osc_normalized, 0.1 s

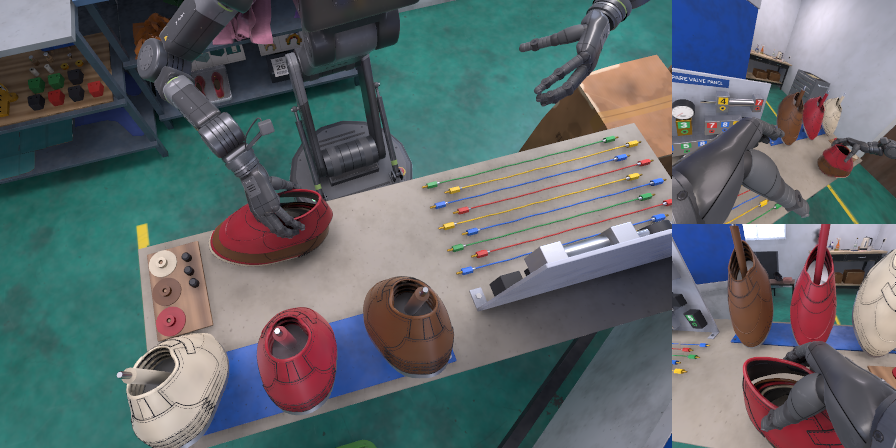R 410 -287 161, 16 58 -80, 97 -25 1, 85, tips 16 -3 125, 21 94 126, 4 100 125, -13 105 122, -27 102 104. L 391 217 379, -19 -83 -53, -96 26 -7, 96, tips 16 12 123, 21 -102 125, 3 -106 126, -13 -107 122, -27 -102 104. Base. Camera 808 -312 993, -37 10 -92, 33 94 -2

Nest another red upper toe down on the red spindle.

[-0.008, -0.024, 0.043, 0.056, -0.015, 0.001, -0.42, -0.001, 0.007, 0.000, 0.000, 0.000, 0.000, 0.000, 0.000, 0.000, 0.000, 0.000, 0.000, 0.000, 0.000, 0.000, 0.000, 0.000, 0.000, 0.000, 0.000, 0.000, -1.00, 0.000, 0.000, 0.000, 0.000, 0.000, 0.000, 0.000, 0.000, 0.000, 0.000, 0.000, 0.000, 0.000, 0.000, 0.000, 0.000, 0.000, 0.000]
